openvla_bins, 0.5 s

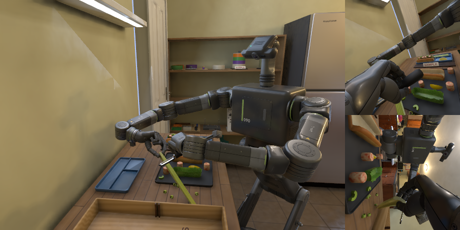R -51 170 949, 49 67 -56, 87 -42 25, 8, tips 15 33 124, 23 55 125, 6 55 126, -10 43 56, -22 42 51. L 46 148 879, 7 63 78, 47 67 -58, 19, tips 15 -30 123, 22 -65 126, 4 -64 126, -11 -63 122, -24 -50 105. Base. Camera 1404, -2 -97 -26

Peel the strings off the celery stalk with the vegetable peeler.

128 128 128 128 128 128 0 128 128 128 128 128 128 128 128 128 128 128 128 128 128 128 102 106 164 128 128 129 13 128 128 128 128 128 128 128 128 128 128 128 128 128 128 128 128 128 128
